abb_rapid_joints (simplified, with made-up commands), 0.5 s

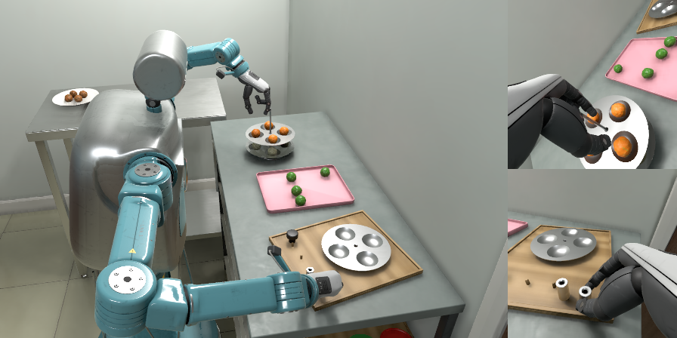R joints 100 101 -101 111 125 -36 0, 450 -388 38, 0 62 -79, 100 0 0, 7, tips 15 29 125, 16 59 126, 6 43 75. L joints 118 84 -79 133 92 -73 32, 436 282 172, 0 -6 -100, -93 36 -2, 21, tips 15 -22 124, 15 -73 125, 7 -44 73. Torso joints 195. Base. Camera 211 -1045 793, 13 83 -54, 99 -16 -2
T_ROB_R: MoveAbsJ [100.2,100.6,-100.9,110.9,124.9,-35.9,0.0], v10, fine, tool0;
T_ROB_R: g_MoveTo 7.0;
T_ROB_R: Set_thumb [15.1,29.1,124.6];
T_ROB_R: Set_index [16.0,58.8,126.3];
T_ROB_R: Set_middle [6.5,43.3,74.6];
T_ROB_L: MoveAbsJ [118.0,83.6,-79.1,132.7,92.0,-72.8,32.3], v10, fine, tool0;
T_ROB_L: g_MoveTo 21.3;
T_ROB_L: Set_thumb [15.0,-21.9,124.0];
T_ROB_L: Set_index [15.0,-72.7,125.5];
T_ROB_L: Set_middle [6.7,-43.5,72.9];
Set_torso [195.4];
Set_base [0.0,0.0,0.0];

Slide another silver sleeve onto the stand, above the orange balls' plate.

T_ROB_R: MoveAbsJ [101.8,102.0,-92.8,113.5,120.7,-42.9,9.5], v100, fine, tool0;
T_ROB_R: g_MoveTo 0.0;
T_ROB_R: Set_thumb [16.2,42.6,120.4];
T_ROB_R: Set_index [18.1,46.1,121.3];
T_ROB_R: Set_middle [6.5,43.5,69.4];
T_ROB_L: MoveAbsJ [122.1,104.6,-78.1,128.5,99.8,-78.0,25.7], v300, fine, tool0;
T_ROB_L: g_MoveTo 22.3;
T_ROB_L: Set_thumb [14.3,-21.4,124.1];
T_ROB_L: Set_index [15.0,-72.6,125.4];
T_ROB_L: Set_middle [5.7,-43.8,74.1];
Set_torso [194.5];
